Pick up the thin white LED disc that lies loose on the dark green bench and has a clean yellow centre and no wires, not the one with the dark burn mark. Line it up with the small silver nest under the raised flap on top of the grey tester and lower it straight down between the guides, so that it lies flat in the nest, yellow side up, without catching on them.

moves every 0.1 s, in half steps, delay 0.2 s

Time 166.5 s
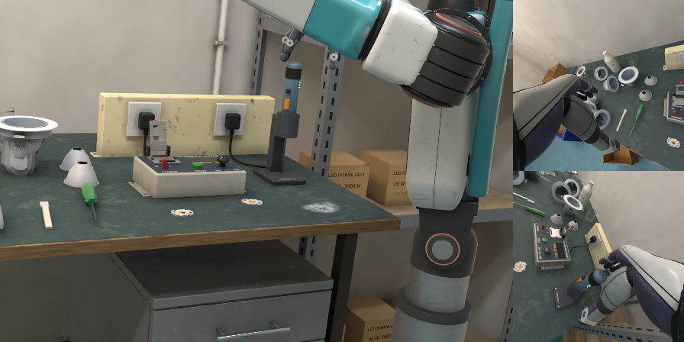C515 R536558703500600500405500530093t515490622i521603619m504605623r487605619l472601598e622560682 L453520616500600500595500470093t515510622i521397619m504395623r487394619l472398598e483502531

hold
R497494496500498500500
R493486491500496500500
R484482474500490500500
R475484455500484500500 L502498498
R469492440500480500500
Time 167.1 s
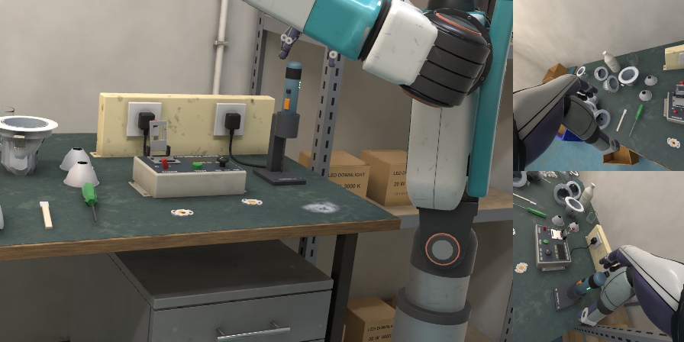C515 R534557702500600500404500528093t515490622i521603619m504605623r487605619l472601598e621559683 L453520616500600500595500470093t515510622i521397619m504395623r487394619l472398598e483502531

R465504432500478500500
R468512438500480500500
R477516453498484502500
R488512472498488502500
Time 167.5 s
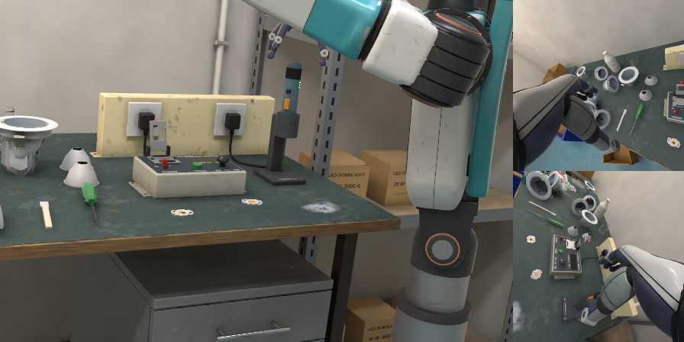C515 R527556689501600501401500513093t515490622i521603619m504605623r487605619l472601598e619554685 L453520616500600500595500470093t515510622i521397619m504395623r487394619l472398598e483502531

R496506488
hold
hold
hold
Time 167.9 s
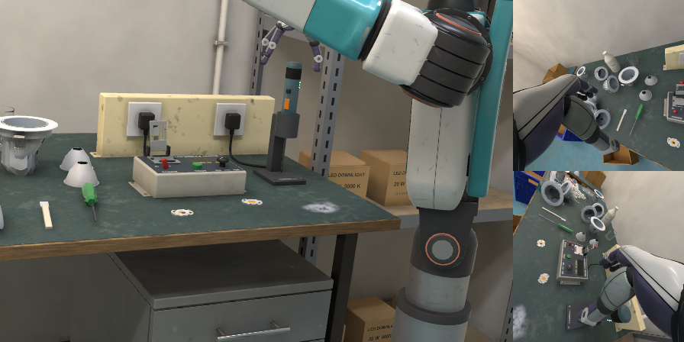C515 R525558684500600500400500506093t515490622i521603619m504605623r487605619l472601598e618553685 L453520616500600500595500470093t515510622i521397619m504395623r487394619l472398598e483502531

Rm500499500
Ri498500500m500485501r500493502l500498501
Ri496500500m500461494r500464501l501481507
Ri495500500m501442477r501442485l504457503
Rm502448466r503438464l509439482
Rm502469470r504460461l509450468
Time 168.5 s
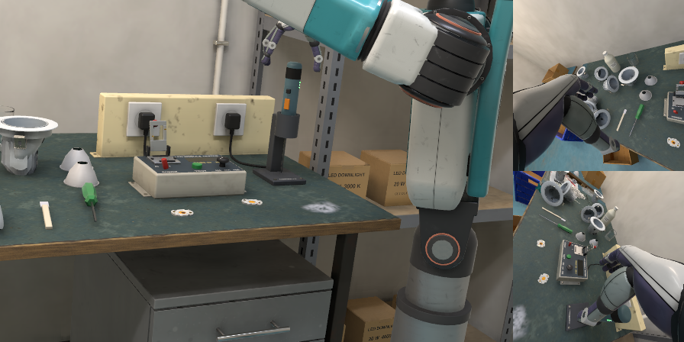C515 R525558684500600500400500506091t515490622i519603619m504589624r487595622l472597601e618553685 L453520616500600500595500470093t515510622i521397619m504395623r487394619l472398598e483502531

Ri499500500r503483471l507473470
Rm501497493l503492483
Rr500498494
R497510494502496500500t500504500i500497501r500499497l501499497
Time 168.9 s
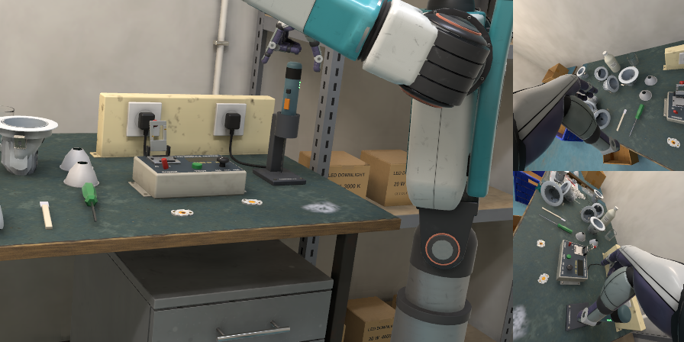C515 R525558684500600500400500506065t515490622i516603619m506537590r491533584l480534578e618553685 L453520616500600500595500470093t515510622i521397619m504395623r487394619l472398598e483502531

R491528483506490499500t500508500i500494502
R486548472512484500500t500510500i500491503l501500499 L500500500
R482562464514480502500t500511500i499490503e509512493
R482570460514478502500t500510496i499490497
